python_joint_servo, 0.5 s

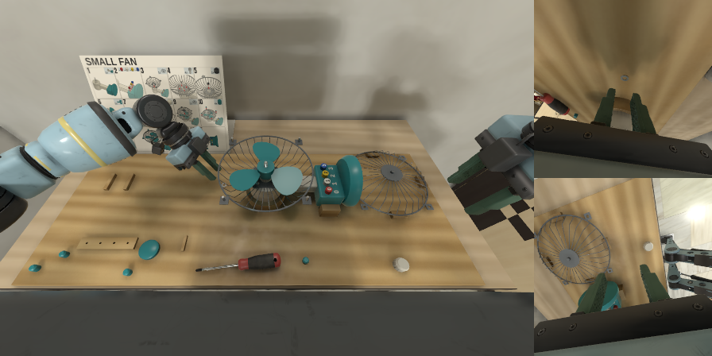R joints 115 78 -68 130 -80 103 -33, 374 -349 228, 1 1 -100, -100 7 -1, 52. L joints 99 41 -76 86 103 -76 -68, 536 155 72, -16 -49 -86, 95 -30 0, 25. Torso joints 364. Base. Head 0 55. Camera 202 0 515, 58 0 -82, 0 -100 0
right.servo_j([2.002, 1.356, -1.179, 2.265, -1.392, 1.800, -0.577])
right.gripper.move(0.052)
left.servo_j([1.725, 0.712, -1.320, 1.505, 1.792, -1.332, -1.184])
left.gripper.move(0.025)
torso.move(0.364)
base.move(0.000, 0.000, 0.000)
head.move(0.001, 0.954)

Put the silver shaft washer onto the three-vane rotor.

left.servo_j([1.705, 0.710, -1.319, 1.495, 1.786, -1.316, -1.194])
